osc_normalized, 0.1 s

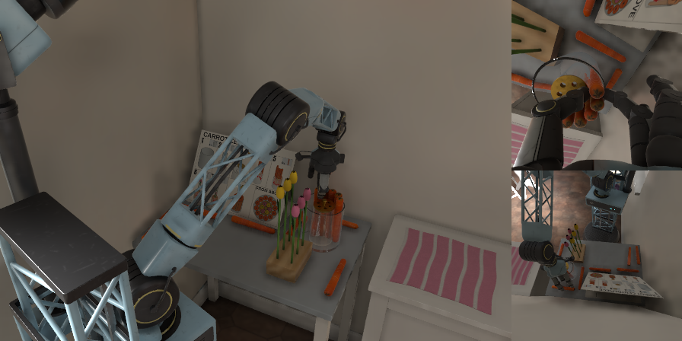R 840 48 931, 4 6 -100, 77 64 7, 17, tips 0 -22 175, 30 94 176, 0 18 177, -30 94 176. Base. Camera -316 -678 1806, 64 57 -51, 68 -74 2

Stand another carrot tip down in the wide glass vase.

[-0.004, -0.002, -0.007, 0.000, 0.000, 0.000, 0.97, 0.000, -0.031, 0.015, 0.000, 0.000, 0.000, 0.000, 0.038, 0.020, 0.000, 0.000, 0.000, 0.000, 0.000, 0.000]
